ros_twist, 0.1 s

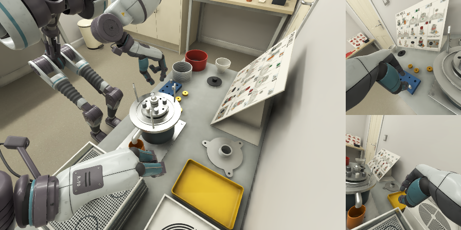R 857 -357 180, 15 46 -87, 69 58 43, 15, tips 21 40 153, 30 76 154, 6 75 154. L 645 -2 111, 17 -1 -99, -56 -82 -9, 10, tips 21 -37 153, 23 -80 155, 8 -54 93. Base. Camera 978 -442 540, -31 55 -77, 86 50 1

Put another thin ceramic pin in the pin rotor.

right_twist: {linear: {x: 0.000, y: 0.000, z: 0.000}, angular: {x: 0.00, y: 0.00, z: 0.00}}
right_gripper: {position: 0.015}
right_thumb: {thumb_x: 0.000, thumb_y: 0.000, thumb_z: 0.000}
right_index: {index_x: 0.000, index_y: 0.000, index_z: 0.000}
right_middle: {middle_x: 0.000, middle_y: 0.000, middle_z: 0.000}
left_twist: {linear: {x: -0.002, y: 0.005, z: -0.046}, angular: {x: 0.00, y: 0.00, z: 0.00}}
left_gripper: {position: 0.010}
left_thumb: {thumb_x: 0.000, thumb_y: 0.000, thumb_z: 0.000}
left_index: {index_x: 0.000, index_y: 0.000, index_z: 0.000}
left_middle: {middle_x: 0.000, middle_y: 0.000, middle_z: 0.000}
cmd_vel: {linear: {x: 0.000, y: 0.000}, angular: {z: 0.00}}
